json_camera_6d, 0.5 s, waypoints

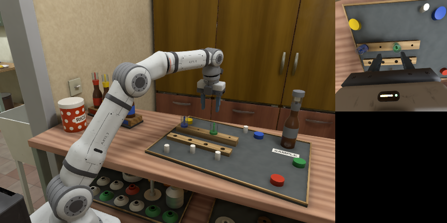R 188 -17 1027, 5 90 44, 87 18 -46, 54. Base. Camera 1662, -1 -93 -38
{"arm": {"position": [0.188, -0.017, 1.027], "rotation": [0.488, -0.407, 0.772, 0.872, 0.179, -0.456], "gripper": 0.054}, "base": [0.000, 0.000, 0.000]}

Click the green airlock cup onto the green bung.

{"arm": {"position": [0.209, 0.020, 1.029], "rotation": [0.499, -0.404, 0.767, 0.865, 0.181, -0.468], "gripper": 0.054}, "base": [0.000, 0.000, 0.000]}
